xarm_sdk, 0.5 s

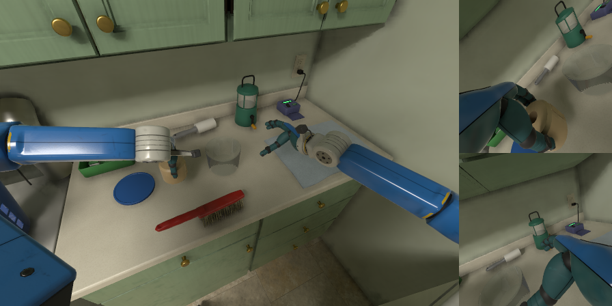R 654 -6 174, 5 87 -50, 100 -6 0, 96, tips 15 -31 112, 21 124 112, 4 124 113. L 520 268 139, 8 4 -100, -89 -45 -9, 69, tips 15 -4 125, 21 -89 125, 4 -87 125. Base. Camera 135 16 589, 71 13 -69, 18 -98 0
right.set_servo_cartesian([653.6, -6.4, 174.4, -179.6, -60.1, 85.9])
right.set_gripper_position(850)
right.move_thumb(14.9, -30.6, 112.1)
right.move_index(21.2, 124.2, 111.7)
right.move_middle(4.3, 124.0, 113.5)
left.set_servo_cartesian([519.7, 268.2, 138.8, -175.0, 0.3, -63.3])
left.set_gripper_position(613)
left.move_thumb(15.2, -3.6, 124.6)
left.move_index(20.9, -88.7, 125.4)
left.move_middle(3.9, -86.9, 125.0)
base.move(0.0, 0.0, 0.0)

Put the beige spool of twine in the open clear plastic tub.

right.set_servo_cartesian([653.6, -6.8, 174.4, -179.6, -60.1, 85.9])
right.move_thumb(14.8, -30.8, 112.0)
right.move_index(21.2, 124.4, 111.7)
right.move_middle(4.2, 124.0, 113.4)
left.set_servo_cartesian([590.2, 207.7, 185.4, -175.2, 0.3, -78.7])
left.set_gripper_position(485)
left.move_thumb(16.3, -24.1, 123.6)
left.move_index(20.2, -75.1, 125.3)
left.move_middle(4.1, -79.4, 124.1)
base.move(0.0, -0.2, 0.0)
